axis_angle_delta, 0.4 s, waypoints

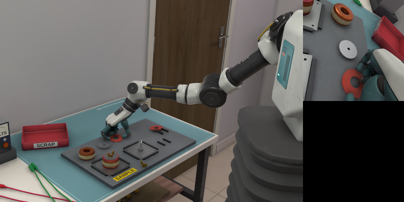R 551 -406 13, 0 0 -100, 91 42 0, 30, tips 16 16 107, 16 78 108, 6 43 74, -10 41 66, -21 39 59. Base. Camera 370 887 719, 3 -93 -38, -100 -6 5

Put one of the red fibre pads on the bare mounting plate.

position: 0.0 0.1 -0.3; gripper: 2.5; thumb: 0.0 0.3 0.0; index: 0.0 -0.3 0.0; middle: 0.0 0.0 -0.3; ring: 0.0 0.0 -0.3; little: 0.0 0.0 -0.3
base: 0.0 0.0 0.0
